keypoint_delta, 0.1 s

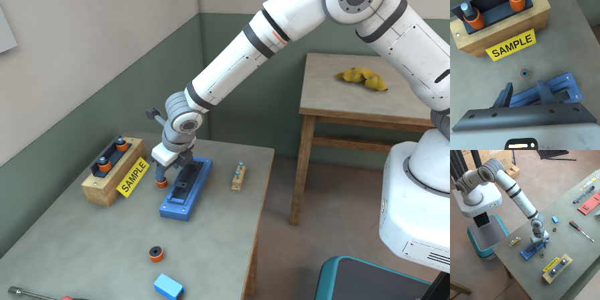R -172 529 611, -33 92 23, 56 0 83, 52. Camera 599, -2 61 80, 100 4 0

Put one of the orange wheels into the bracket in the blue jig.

R492511504499500500499501500
